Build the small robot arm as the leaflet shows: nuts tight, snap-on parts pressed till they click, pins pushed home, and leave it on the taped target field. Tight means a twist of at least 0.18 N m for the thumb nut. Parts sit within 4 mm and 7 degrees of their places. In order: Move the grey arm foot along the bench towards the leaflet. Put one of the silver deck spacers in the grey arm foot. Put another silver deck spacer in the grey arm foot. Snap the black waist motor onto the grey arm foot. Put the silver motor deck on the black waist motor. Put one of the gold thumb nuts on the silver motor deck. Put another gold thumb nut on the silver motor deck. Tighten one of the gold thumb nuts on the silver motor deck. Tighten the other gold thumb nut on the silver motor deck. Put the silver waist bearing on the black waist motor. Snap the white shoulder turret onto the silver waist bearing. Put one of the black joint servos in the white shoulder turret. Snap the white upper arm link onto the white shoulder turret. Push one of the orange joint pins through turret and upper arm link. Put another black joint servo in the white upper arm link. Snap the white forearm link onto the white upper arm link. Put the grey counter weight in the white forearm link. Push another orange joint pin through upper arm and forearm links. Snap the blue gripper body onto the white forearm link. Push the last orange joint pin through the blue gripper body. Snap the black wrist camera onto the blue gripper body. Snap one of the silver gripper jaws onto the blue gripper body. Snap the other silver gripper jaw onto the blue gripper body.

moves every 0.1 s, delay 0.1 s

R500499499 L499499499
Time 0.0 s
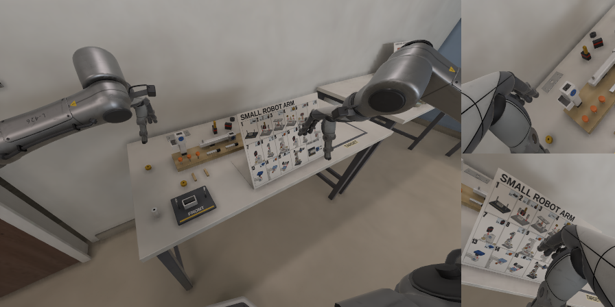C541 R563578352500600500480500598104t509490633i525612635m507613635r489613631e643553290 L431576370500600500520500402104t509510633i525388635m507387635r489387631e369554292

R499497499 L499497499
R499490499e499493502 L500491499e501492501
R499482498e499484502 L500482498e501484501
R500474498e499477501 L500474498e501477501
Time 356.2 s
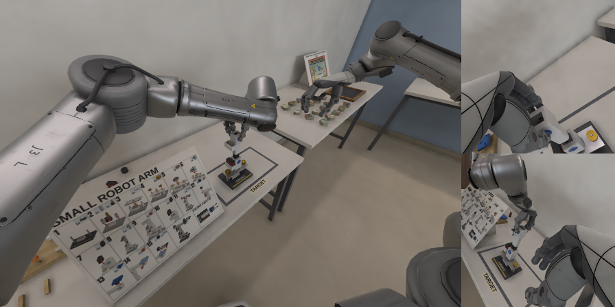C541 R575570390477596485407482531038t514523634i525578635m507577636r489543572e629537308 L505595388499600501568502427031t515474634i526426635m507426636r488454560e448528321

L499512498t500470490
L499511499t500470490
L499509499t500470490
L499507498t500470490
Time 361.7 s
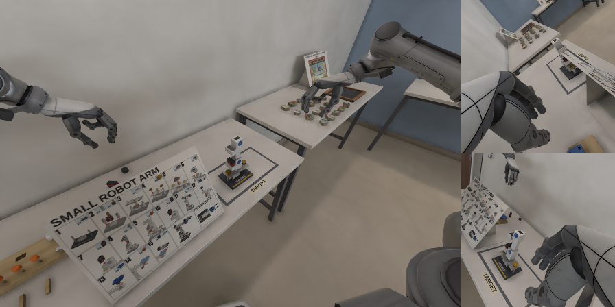C541 R576571391477596485407482531038t514523634i525578635m507577636r489543572e630537309 L400577350502600503424504435026t515471635i526428636m507428636r489457571e351525252

L470530460499520500500e494507479
L469530460499520500500e495506480
L469530460498520500500e496506484
L467530460498521500500
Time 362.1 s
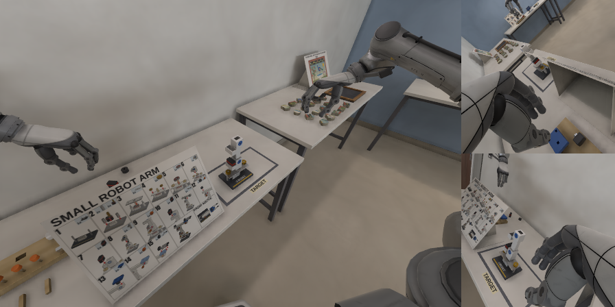C541 R576570391477596485407482531038t514523634i525578635m507577636r489543572e630537309 L388589334503600503409504459026t515471635i526428636m507428636r489457571e347528241

L466529461499520500500
L465528461499520500500
L464527461498519501500
L463526461498519501500
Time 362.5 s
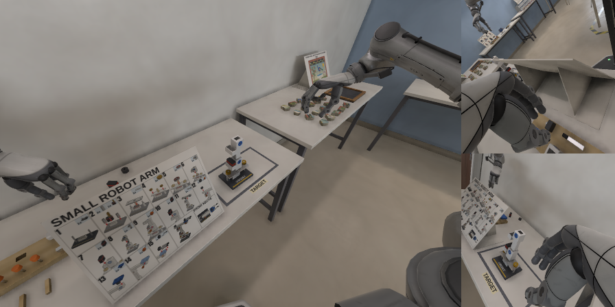C541 R576571391477596485407482531038t514523634i525578635m507577636r489543572e630537309 L374601318504600502401504486026t515471635i526428636m507428636r489457571e346531234

L462526462498519501500
L462526463498519500500
L463527465498518500500
L464528467499516501500
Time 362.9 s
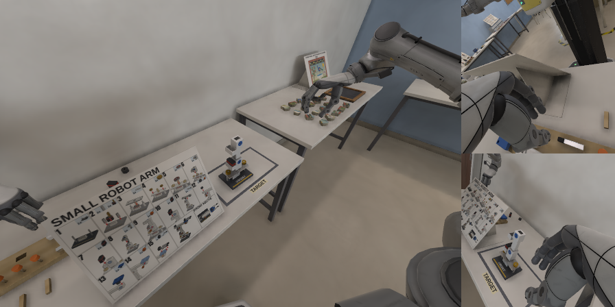C541 R576571391477596486407482531038t514523634i525578635m507577636r489543572e630537309 L358612303505600500401504512026t515471635i526428636m507428636r489457571e346533230

L471528472499514501500e499508505
L480529480499511501500
L490526489499507501500
L496523495
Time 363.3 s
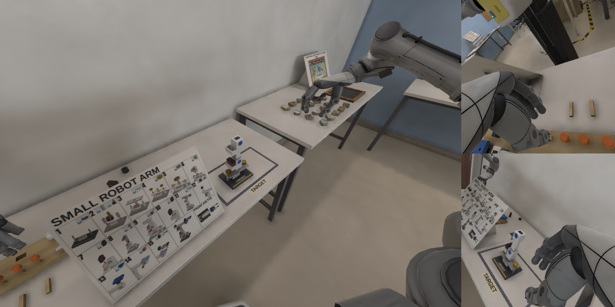C541 R576570391477596486407482531038t514523634i525578635m507577636r489543572e630537309 L348623294505600500404504529026t515471635i526428636m507428636r489457571e345536231

L500515499499502501500
hold
hold
hold
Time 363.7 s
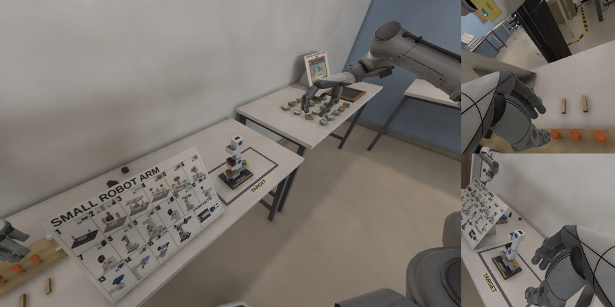C541 R576570391477596485407482531038t514523634i525578635m507577636r489543572e630537309 L347629293504600499405504531026t515471635i526428636m507428636r489457571e345539233

hold
hold
L502499500
hold
hold
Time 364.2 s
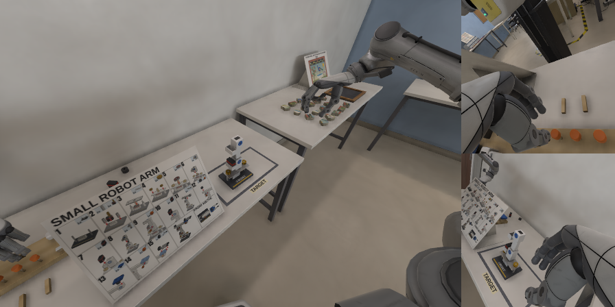C541 R576570391477596485407482531038t514523634i525578635m507577636r489543572e630537309 L347629293504600499405504531026t515471635i526428636m507428636r489457571e345539233

hold
L500511500
L500522501
L500528501
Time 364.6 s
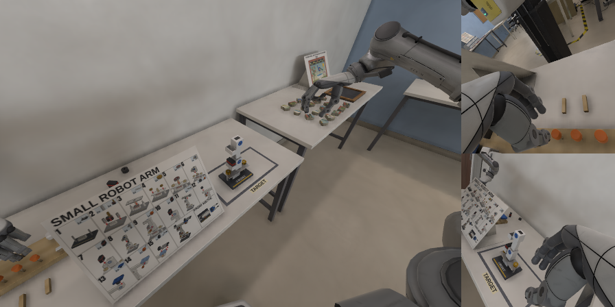C541 R576570391477596486407482531038t514523634i525578635m507577636r489543572e630537309 L347630294504600499405504531026t515471635i526428636m507428636r489457571e345540233

L499527500
L500524500
L500518499t501496500i500503500m500502500
L501509499t501493500i500506500m500506500
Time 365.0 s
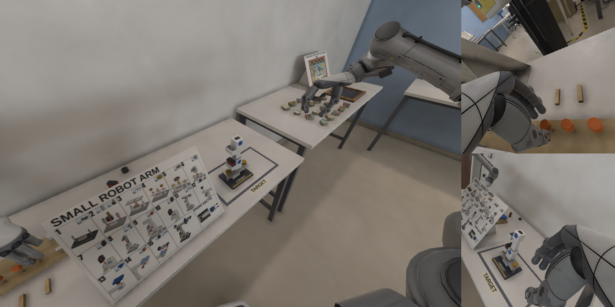C541 R576570391477596485407482531038t514523634i525578635m507577636r489543572e630537309 L347641294504600498405504531026t515471635i526428636m507428636r489457571e345546237

Lt501493500
Lt501494500i500506500m500506500
Lt501494500i500506500m500506500
L500499499t500499500i500506500m500506500
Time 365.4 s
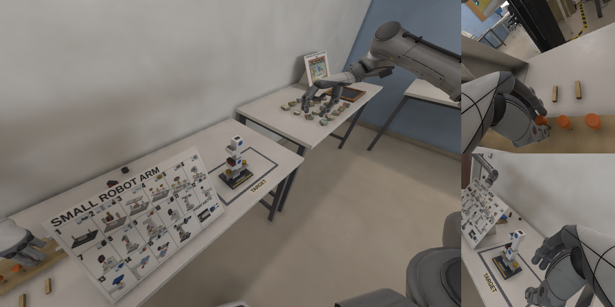C541 R576570391477596486407482531038t514523634i525578635m507577636r489543572e630537309 L347644294504600499405504531013t516464635i526434636m507434636r489457571e344548238

Lt501496499i500503499m500502499
Lt501490497i499503498m500502498r500500499
L500499499t502484495i499504498m500503498r500500497
L500494499t502484495i498506498m499505498
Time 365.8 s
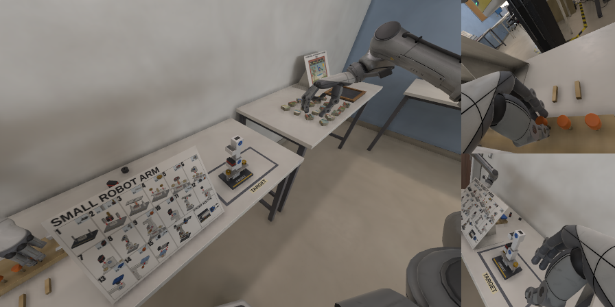C541 R576570391477596485407482531038t514523634i525578635m507577636r489543572e630537309 L347644294504600499405504531011t516464635i526437636m507436636r489457571e344548238

L501488499t501485495i498508497m499507497r500500497
L501482499t501486496r500500497
L501479499t501487496r500500497
L500479500t501486495r500500497
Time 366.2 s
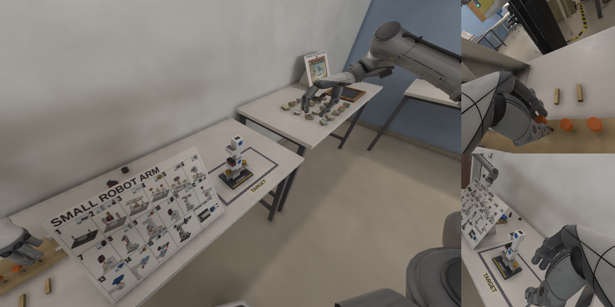C541 R576570391477596485407482531038t514523634i525578635m507577636r489543572e630537309 L347640294504600499405504531009t516462635i526436636m506436635r489457567e344546236

L500482500t501486496i499508498r500499497e501490501
L500489499t501486496r500499497e501493501
Lt501486496r500499497
L501499499t501486495r500499498
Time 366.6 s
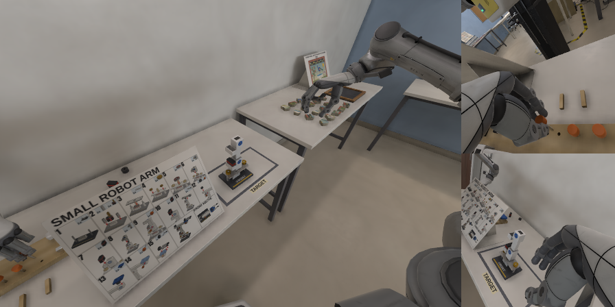C541 R576570391477596486407482531038t514523634i525578635m507577636r489543572e630537309 L347633294503600499405504531009t516462635i526437636m506437635r489456563e345542235

Lt501486495
L501497499t501486495r500498499
L502486500t501486496
L504473501t501486496
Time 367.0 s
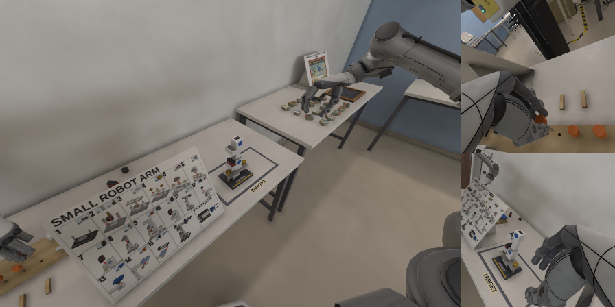C541 R576571391477596485407482531038t514523634i525578635m507577636r489543572e630537309 L348633294504600499405504531009t517462634i526436636m506437635r489454561e345541235

L511461504t501486496
L519455508t501486496
L525453511t501486496
L529453514t500486495i498509497
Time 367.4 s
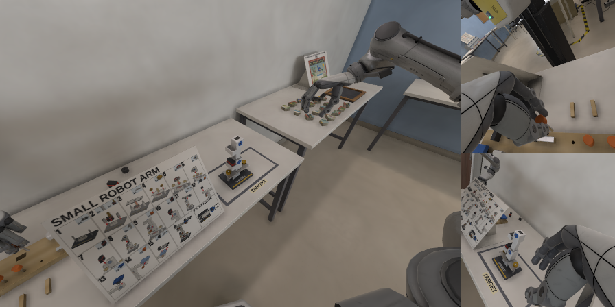C541 R576570391477596485407482531038t514523634i525578635m507577636r489543572e630537309 L352619296503600499405503531009t516462635i526436636m506437635r489453560e345536231

L531453515t500486495
L531453516t500486495m500505498
L531454517t500486496
L531454518t500486496e503491515
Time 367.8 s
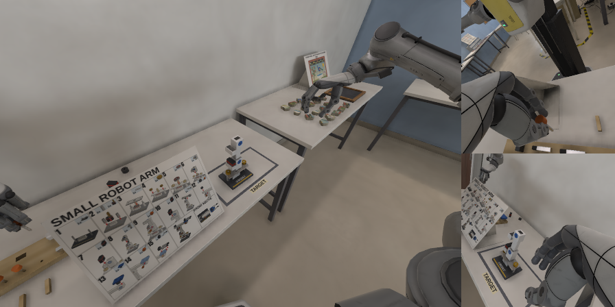C541 R576571391477596485407482531038t514523634i525578635m507577636r489543572e630537309 L364600302503600499405503531009t517462635i526436636m506437635r489453560e346531231

L532455520t500487496
L533458521t500486495
L537463522t500486495
L540468524501499499500t500486495
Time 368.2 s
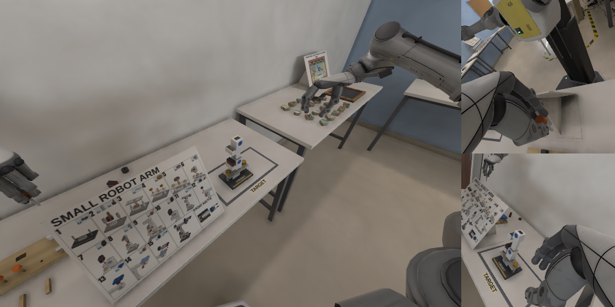C541 R576570391477596485407482531038t514523634i525578635m507577636r489543572e630537309 L377581311503600499405503531009t516462635i526436636m506437635r489453560e347527238

L544472524504499500500t500487496
L546475523508499501500t500487496e507492523
L548478522511498502500t500487496
L549480522512498503500t500486496
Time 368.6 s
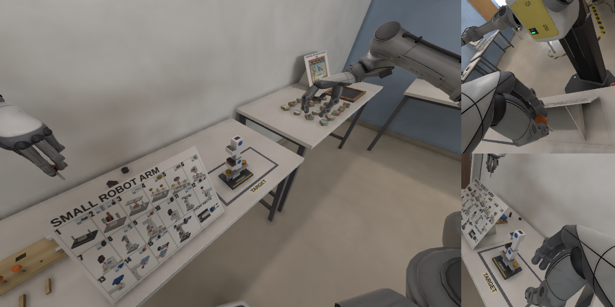C541 R576570391477596485407483531038t514523634i525578635m507577636r489543572e630537309 L394569321502600504405501531009t516462635i526437636m506437635r489453560e350525247

L549481523513498503500t500486496
L550483524514498504500t500486496
L550485524515497504500t500486495e511491525
L551486523515497505500t500486495e514489528
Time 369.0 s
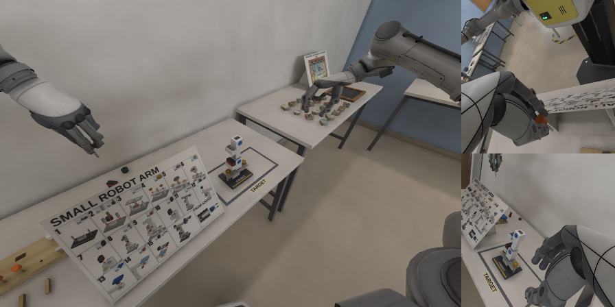C541 R576570391477596485407482531038t514523634i525578635m507577636r489543572e630537309 L414561332496598520404490527009t516462635i526437636m506437635r489453560e353522257

L552489522515498505500t500486495e516491531
L553492521515498506500t500487496e519491534
L553496521515498506500t500487496e523492537
L554500521515498507500t500487496e527492539
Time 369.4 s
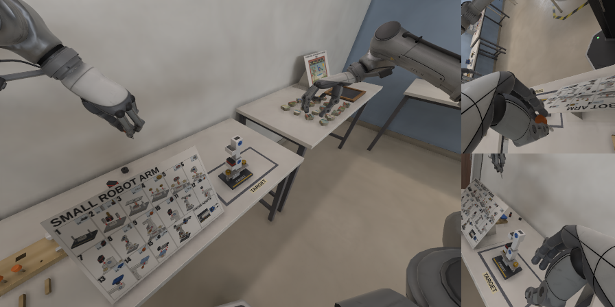C541 R576570391477596485407482531038t514523634i525578635m507577636r489543572e630537309 L435557342486591538405477520009t517462634i526437636m506437635r489453560e360518269

L554507520515498507500t500486496e531494541
L555511518515498508500t500486495
L554517515515498509500t499486495
L552522513514498509500t499486495
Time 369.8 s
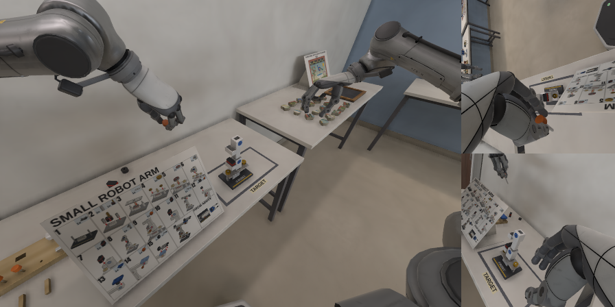C541 R576571391477596485407482531038t514523634i525578635m507577636r489543572e630537309 L457558352475580554408464511009t516462635i526437636m506437635r489453560e372514286

L551528511514498509500t499487496
L549532510514498510500t499487496
L547537508513499511500t499487496
L544541506512499511500t499486495
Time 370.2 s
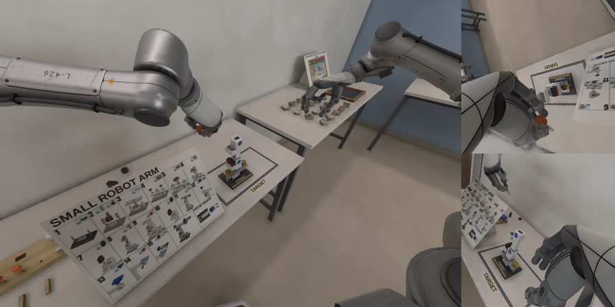C541 R576571391477596485407482531038t514523634i525578635m507577636r489543572e630537309 L477568358462565566413450500009t516462634i526437636m506437635r489453560e391516304

L541544503512498511500t499486495
L539546502512498512500t499486495
L538548501511498512500t499487496i498510496e566527523
L537549501510499512500t499487496e567528517
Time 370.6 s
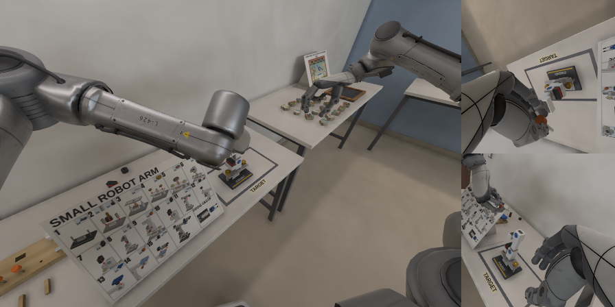C541 R576571391477596485407482531038t514523634i525578635m507577636r489543572e630537309 L494585360451547573423437488009t517462634i526437636m506437635r489453560e416525317

L535549501509499512500t499487496
L534550501509499512500t499486496i498509497
L534550502508499512500t499486495
L533550503507499512500t499486495
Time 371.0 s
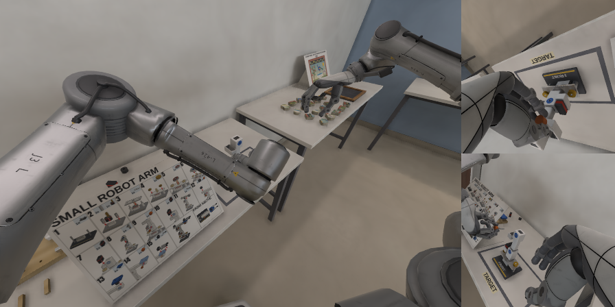C541 R576570391477596485407482531038t514523634i525578635m507577636r489543572e629537309 L509604362442528576435427477009t516462635i526437635m506437635r489453560e443537322

L531548504506499511500t499486496e553555492
L527544506506499510500t499486496e539566488
L514534511504500508500t499486496e521558489
L500523516503500506500t499486496e507541492
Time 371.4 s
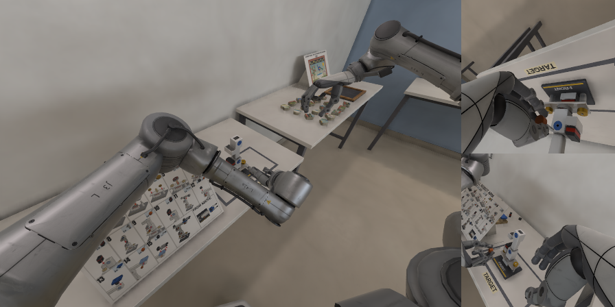C541 R575570391477596485407482531038t514523634i525578635m507577636r489543572e629537309 L522623364436512576448420469009t516462635i526437636m506437635r489453560e464557320

L491512516t499486496e495527497
L488504513t499486496e487522499
L491500508t499486495
L495500502t499486495i497509497
